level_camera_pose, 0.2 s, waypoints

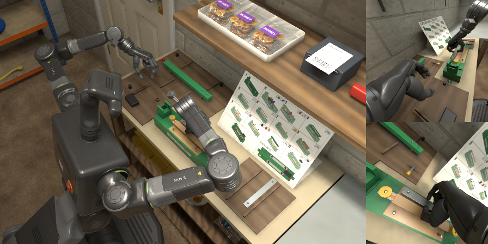R 40 1132 882, -18 98 -10, 74 20 64, 9, tips 18 30 107, 18 62 108, 6 45 62, -10 43 56, -22 42 51. L -163 1052 1130, 16 85 -50, -98 18 -1, 35, tips 15 -22 124, 23 -72 125, 6 -72 125, -10 -40 66, -22 -39 59. Base. Camera 2000, 0 77 63, 100 0 0
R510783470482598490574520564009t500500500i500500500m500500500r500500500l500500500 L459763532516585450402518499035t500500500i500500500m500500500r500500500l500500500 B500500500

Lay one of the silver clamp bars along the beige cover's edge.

Rt500499500i500501500l501500501
